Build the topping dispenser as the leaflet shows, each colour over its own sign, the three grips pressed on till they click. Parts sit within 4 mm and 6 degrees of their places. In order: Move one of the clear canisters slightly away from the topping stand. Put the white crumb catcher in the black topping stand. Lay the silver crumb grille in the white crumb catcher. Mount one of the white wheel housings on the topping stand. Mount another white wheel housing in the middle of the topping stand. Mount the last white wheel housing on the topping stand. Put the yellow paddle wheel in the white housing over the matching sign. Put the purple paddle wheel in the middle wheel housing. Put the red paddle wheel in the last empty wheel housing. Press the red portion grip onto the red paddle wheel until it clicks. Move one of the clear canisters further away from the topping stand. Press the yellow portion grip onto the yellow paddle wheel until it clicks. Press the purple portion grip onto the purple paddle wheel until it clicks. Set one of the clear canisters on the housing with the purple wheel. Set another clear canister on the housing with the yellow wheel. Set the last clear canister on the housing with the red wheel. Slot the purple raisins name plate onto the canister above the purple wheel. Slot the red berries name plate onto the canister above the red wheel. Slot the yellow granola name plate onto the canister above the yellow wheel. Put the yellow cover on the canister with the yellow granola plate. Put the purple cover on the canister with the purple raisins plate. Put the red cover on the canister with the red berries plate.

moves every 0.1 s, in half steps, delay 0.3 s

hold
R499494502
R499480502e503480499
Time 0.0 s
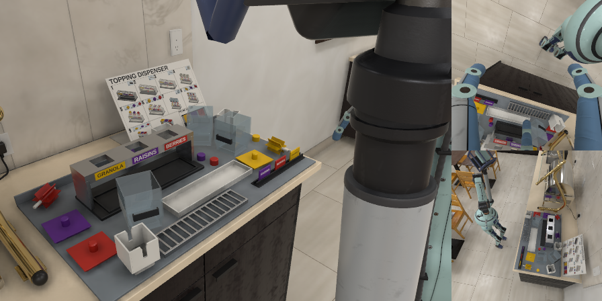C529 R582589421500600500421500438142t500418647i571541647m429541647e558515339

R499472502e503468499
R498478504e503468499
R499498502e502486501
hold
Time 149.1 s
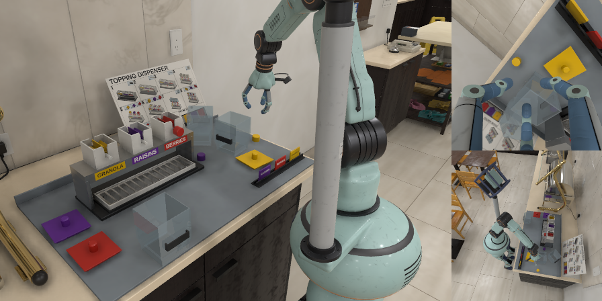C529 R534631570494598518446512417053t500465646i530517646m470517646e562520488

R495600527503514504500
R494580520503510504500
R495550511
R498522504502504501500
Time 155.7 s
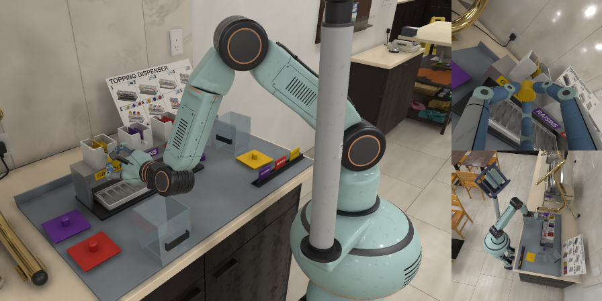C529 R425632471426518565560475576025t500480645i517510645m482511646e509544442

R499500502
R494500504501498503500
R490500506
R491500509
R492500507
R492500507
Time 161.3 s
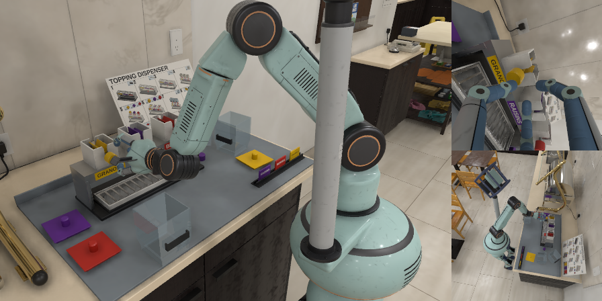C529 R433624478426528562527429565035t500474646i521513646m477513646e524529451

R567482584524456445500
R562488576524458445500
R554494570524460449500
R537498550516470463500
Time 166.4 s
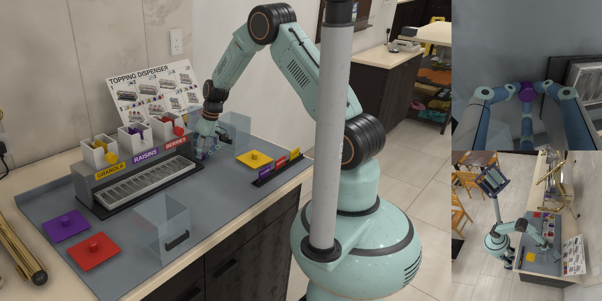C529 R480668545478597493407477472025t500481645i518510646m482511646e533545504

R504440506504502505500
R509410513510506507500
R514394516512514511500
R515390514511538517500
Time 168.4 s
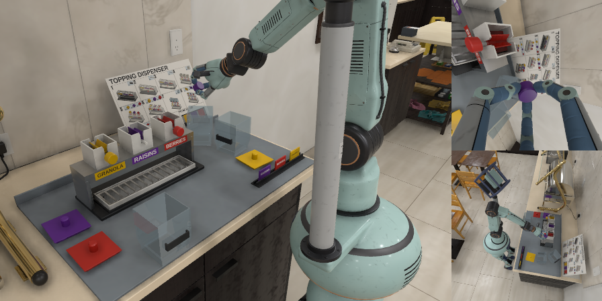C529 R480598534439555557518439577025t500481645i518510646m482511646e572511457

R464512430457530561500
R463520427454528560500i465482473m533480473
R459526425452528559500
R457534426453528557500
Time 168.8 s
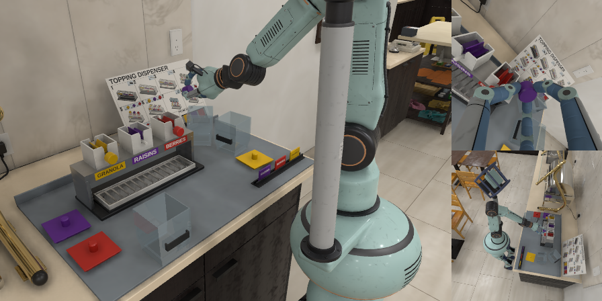C529 R473597519432542560557480579025t500481645i518510646m482511646e573511456

R453546425452526559500
R450556427456526556500
R447568437459526553500
R448576453464526549500
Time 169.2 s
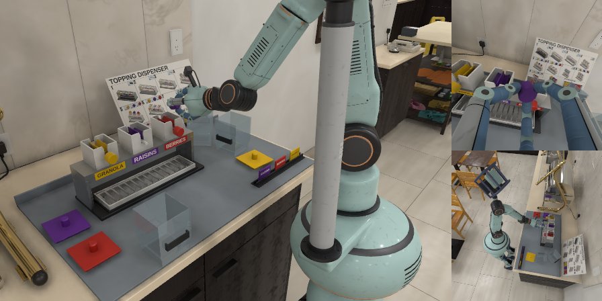C529 R463605501428531562569541559025t500481645i518511646m482510646e556514458

R451582482472526542500
R458580503481524533500
R468570510488518523500
R479552510495512515500
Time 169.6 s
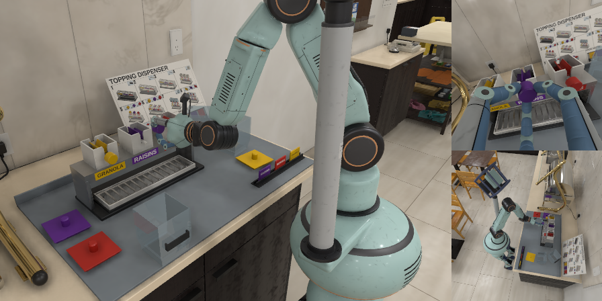C529 R453618492431524568559574533024t500481645i518511646m482510646e535522455

R491526504
hold
hold
hold
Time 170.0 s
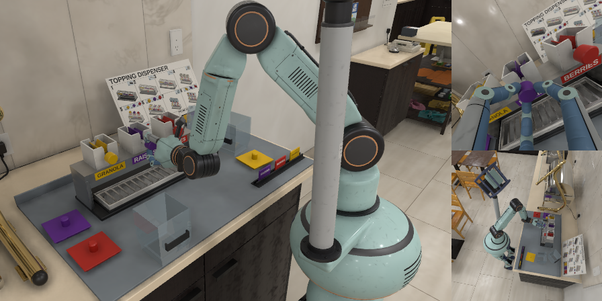C529 R446632494436519575549584521024t500481645i517511646m482510646e515537452

hold
R499500502498500499500t500526485m534481474
R495500504
R494500508498500499500
R491500509
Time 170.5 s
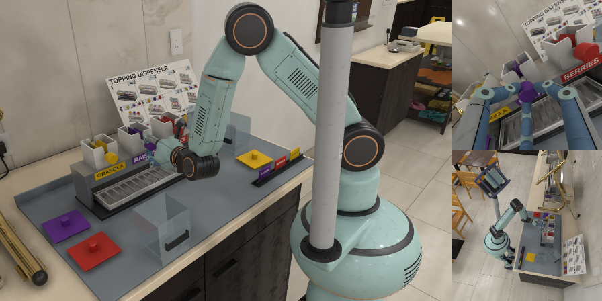C529 R446632494436519575549584521024t500481645i518511646m482510646e514538452

R491500509
R492500507
R492500507
R492500507
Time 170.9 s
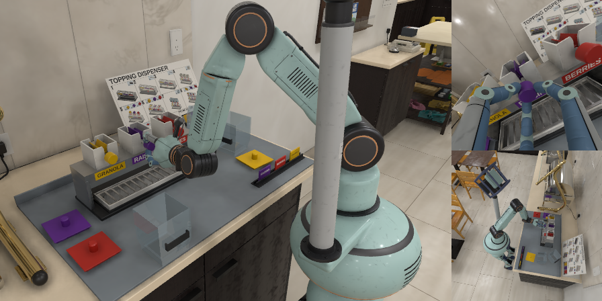C529 R445632495436520575550584520025t500481645i518511646m482511646e514538453

R491500509
R491500509
R495500506
hold
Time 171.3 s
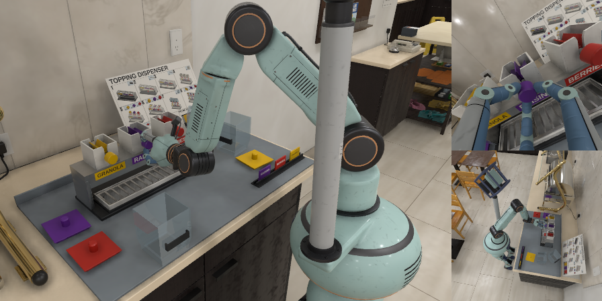C529 R443632497436520575550584520025t500481645i518511646m482511646e514538454

hold
R505500494i465482474m535481473
R514500487
hold
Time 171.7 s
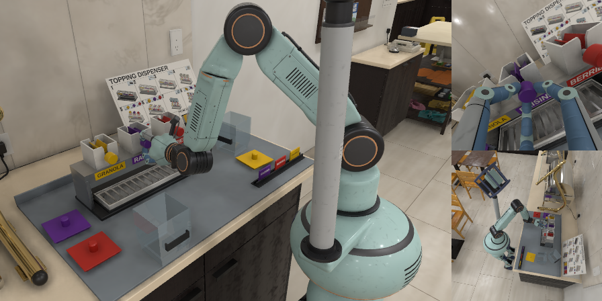C529 R442632498437520575550584520024t500481645i517511645m482511646e513539455

R505500496
hold
hold
hold
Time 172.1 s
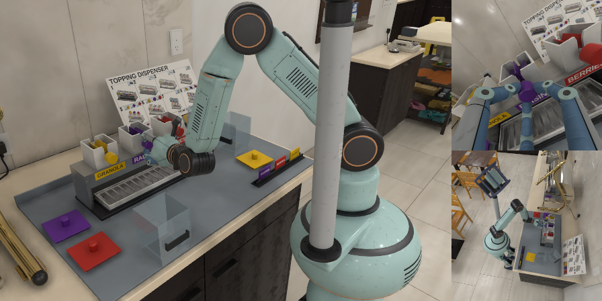C529 R444632496436520574550584520025t500481645i517511645m482511646e514538454

R500500500508500493500
R497500501518502482500
R496500500527502473500
R496500500532500467500
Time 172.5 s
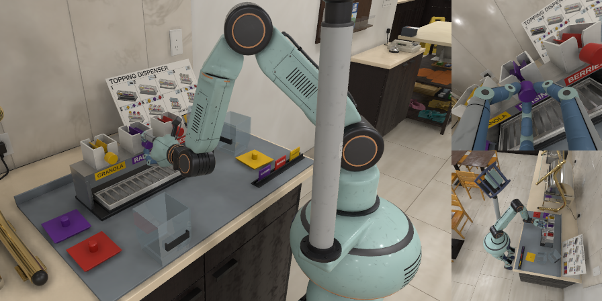C529 R444632496437520575550584520025t500481645i517511645m482511646e514538454

R495500502532500469500
R496500503526500475500
R497502501515500488500
hold
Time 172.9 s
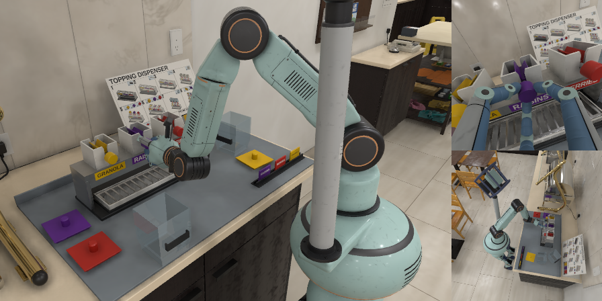C529 R443632497441517579566566536024t500481645i517511645m482511646e511541453

hold
hold
R503500499t500514494i481490490m520490489
Rt500500501i499500500m501500500
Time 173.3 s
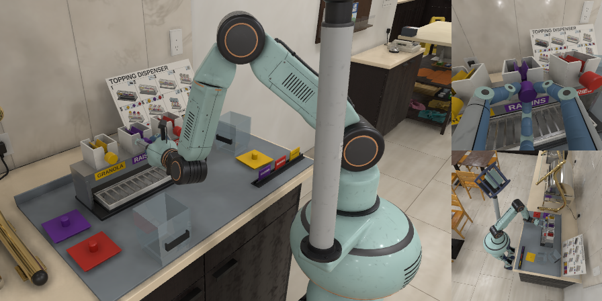C529 R442632497442514580571557541024t500481645i517511645m482511646e510543452

R503498499t500498500i502501500m498501500
R503498499t500496500i503502500m497502500
R505500496t500494500i505503500m495502500
R506500492t500493500i505503500m495503500
R515498483i504502500
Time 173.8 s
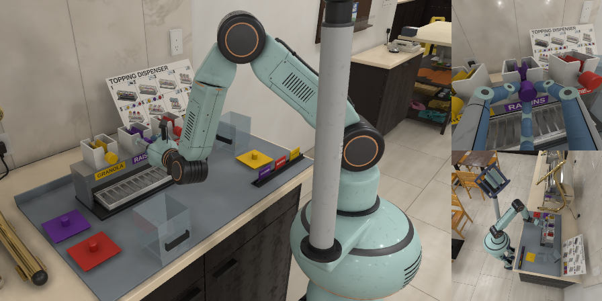C529 R443632497442514580571557541030t500478646i520512646m480512646e510542452

R523494478m499501500
R517496484
hold
hold
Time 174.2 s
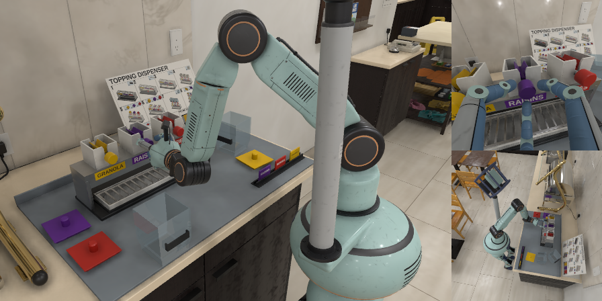C529 R445632494442514580571557541042t500471646i525515646m475515646e510542451

hold
R502466501499490493500t500493500i506503500m494503500
R504432506497482485500t500481500i517509500m483509500
R510412525498476477500t500470500i526515500m474515500
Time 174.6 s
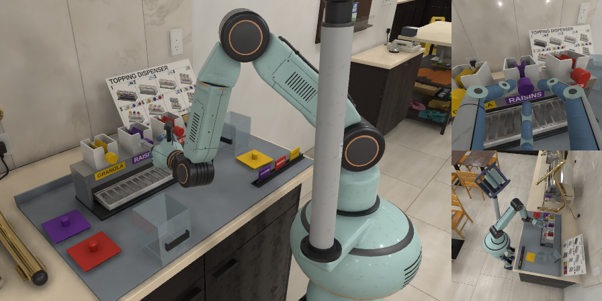C529 R447631493442514580571557541042t500471646i525515646m475515646e511541449

R513410545503472468500t500464500i532518500m468518500
R521424569508468457500t500467500i530517500m470517500
R528442586516466447500t500480500
R532462592523464442500t500491500
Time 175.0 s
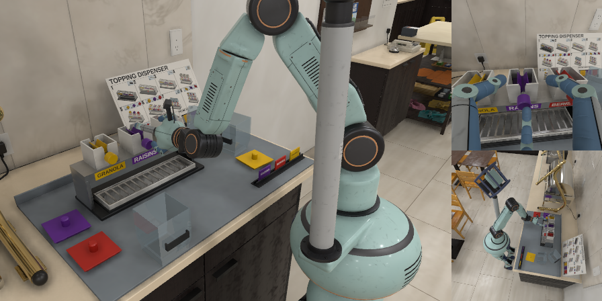C529 R448617496434523571572547551085t500448647i543525647m457525647e525528454

R528476591525460441500
R525488587526460439500t500499500
R523498579526462439500
R517502560522466453500
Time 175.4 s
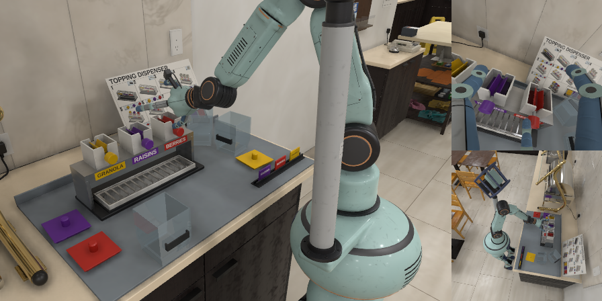C529 R454606514429542557566510574141t500422647i568539647m432539647e551516462

R512502542515472465500
R512504538513476471500
R511504539513474471500
R515508550514464464500
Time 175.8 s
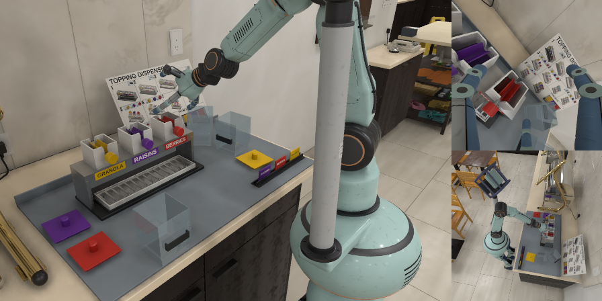C529 R458605529435559548541474588142t500421647i568539647m432539647e558514465

R517510563515452458500
R520514571516444456500
R519516573516438456500
R520518571515436458500
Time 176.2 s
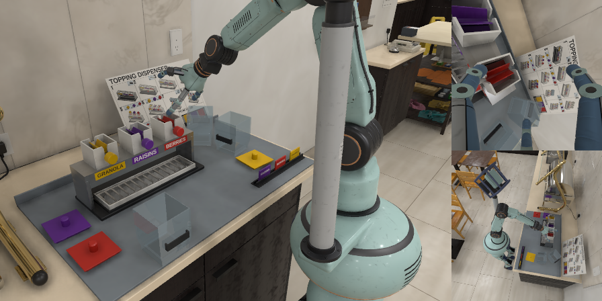C529 R462607538440570539510458590142t500421647i568539647m432539647e557515469

R520520571512434459500
R518524570510434458500
R518526570509436460500
R519532573507436459500
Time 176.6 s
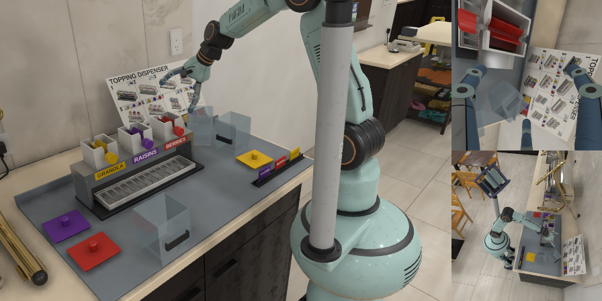C529 R466610553451585522455454577142t500421647i568539647m432539647e551520480

R518538574506436458500
R519550577503438459500
R518558574501442462500
R513558554499456470500
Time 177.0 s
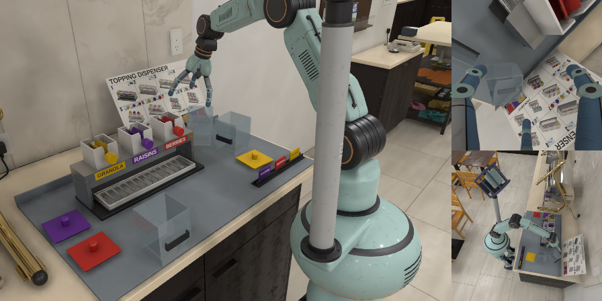C529 R471617568473596508413472541142t500421647i568539647m432539647e542532496

R507554530497470479500
R501534512500484487500
R498512504500494496500
hold
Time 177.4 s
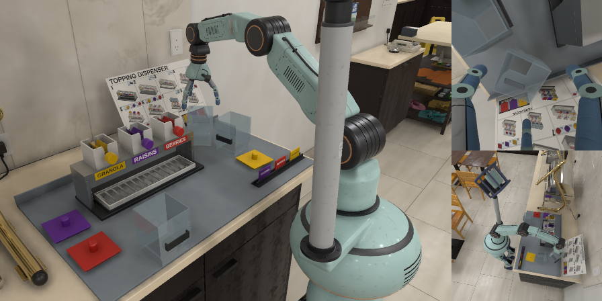C529 R476629582496600501400496504142t500421647i568539647m432539647e531554512

hold
hold
R498518499t500505500i496498500m504498500
R498536499500502500500
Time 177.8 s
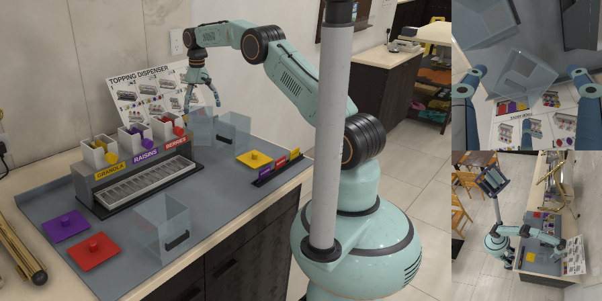C529 R476632583500600500400500499142t500421647i568539647m432539647e529561515

R500542500t500505500i496498500m504498500
R500536500t500503500i496498500m504498500
R500522500m504498500
Rt500502500i497498500
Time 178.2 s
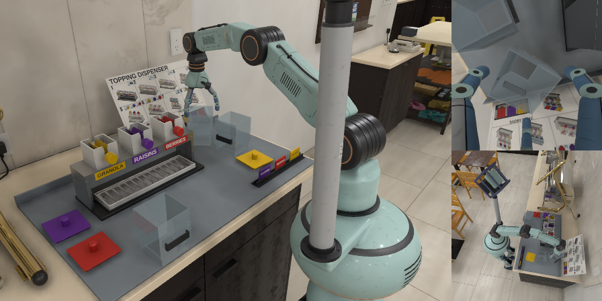C529 R476637583500600500400500500133t500426647i565537647m435537647e528562515

Rt500502500i497498500m503498500
Rt500503500i497498500m503498500
Rt500503500i497498500m503498500
Rt500503500i497498500m503498500
Rt500503500i497498500m503498500
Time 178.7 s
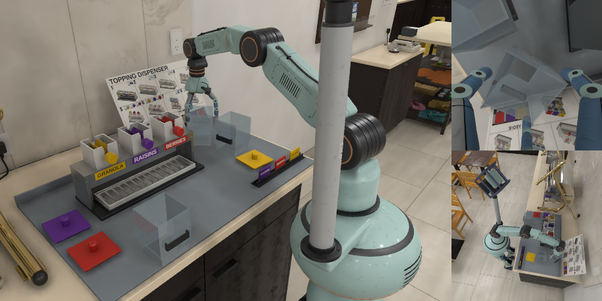C529 R476641583500600500400500500122t500430647i559534647m441534647e528563516

Rt500503500i497498500m504498500
Rt500499500i499500500m501500500
Rt500504501i493496501m507496501
Rt500511501i483491501m517491501
Rt500518501i475486500m524486500
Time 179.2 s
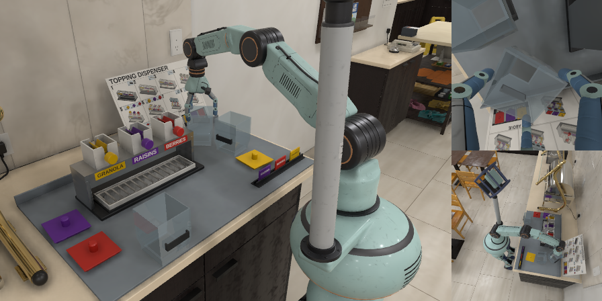C529 R476641583500600500400500500114t500434647i557532647m444532647e528563516

hold
Rm523488499
R500496500i477488499
R500470500502506501500m524489499
R500436500504514502500t500516500
R497406492504528505500
R491392482505542507500
R482386469505552507500
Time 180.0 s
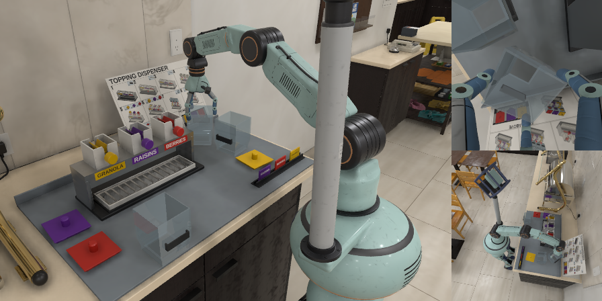C529 R476639583500600500400500501111t500436648i555530647m445530647e528562515

R475392456505556507500
R469398446503562508500
R464402439499566511500i476489499
R460408433497570510500
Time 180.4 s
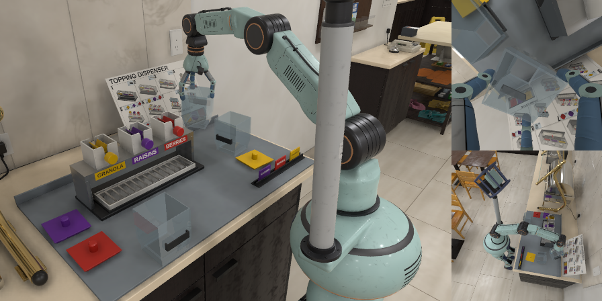C529 R473617579496600505405495530111t500436647i556531647m445531647e531551509

R457414426496572512500
R455422421495572511500
R454426418495572511500
R450432414492572512500
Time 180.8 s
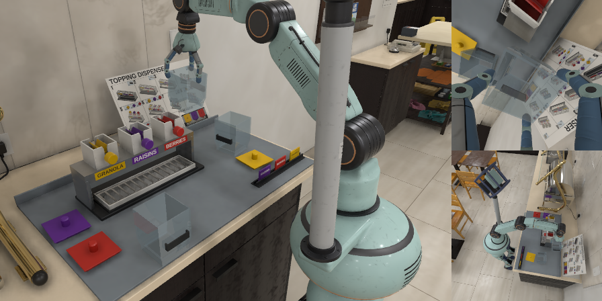C529 R465593564492599509436488576111t500436647i556531647m445531647e531540497

R447438410491570513500
R445448409490568511500
R445454405490566511500
R443470401488560510500
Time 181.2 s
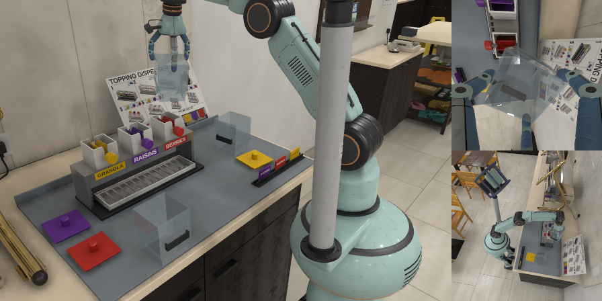C529 R455579548489599510479488597111t500436647i556531647m445531647e529537491

R443484401487554507500
R446512412487546500500
R454538427487540495500
R469566451488538489500
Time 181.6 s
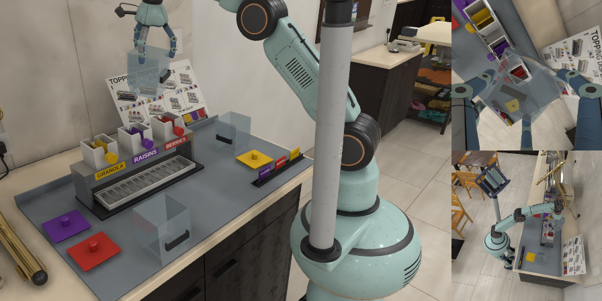C529 R443569528486599509528496596111t500436647i555531647m445531647e523537483

R483582471490536484500i475490499
R492578489492528485500
R496558498494518490500
R502532501
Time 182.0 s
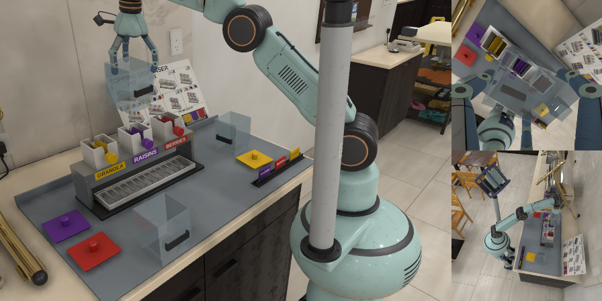C529 R434577512491600503557502582111t500436647i555531647m445531647e515544478

hold
R503498499500500500500
R500498500
hold
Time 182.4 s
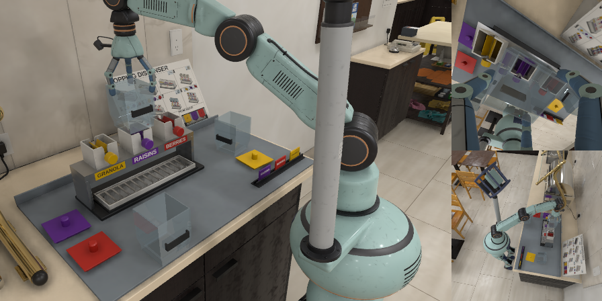C529 R433590510500600500569500573111t500437647i555532647m445531647e511548479

Rm525489499
hold
hold
R501500498
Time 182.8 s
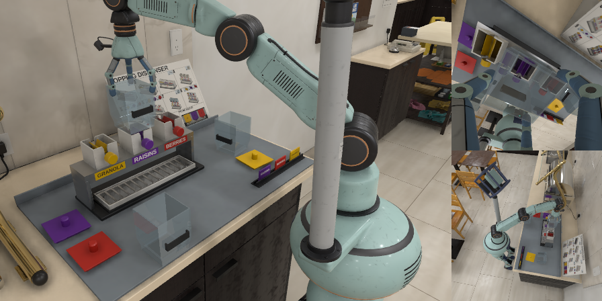C529 R433590510500600500569500572111t500437647i555532647m445531647e511548479

R500504496
R500506496
R501508498
R500510500
R500512500
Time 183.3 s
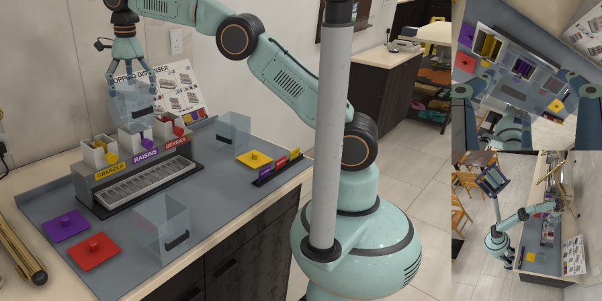C529 R433591510500600500569500573111t500437647i555532647m445531647e511548479

R500512500
R500510500m525490499
R500510500
R500510500
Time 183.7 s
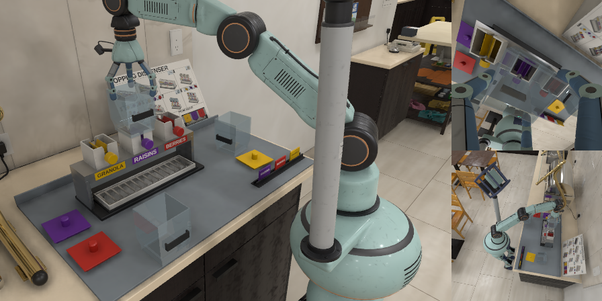C529 R433593510500600500569500573111t500437647i555532647m445531647e512547478

R500508500
hold
hold
Rt500511500i480491500m520492500
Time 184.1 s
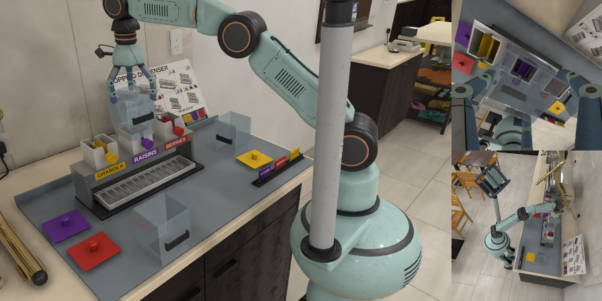C529 R433596510500600500569500573111t500437647i555532647m445532647e512546478

Rt500504501i492497501m508497501
Rt500499500i501500500m499500500
R500500500t500497500i502501500m497501500
Rt500495500i504502500m496502500
Rt500493500i505504500m495504500
Rm496503500
Rt500498500i502501500
hold
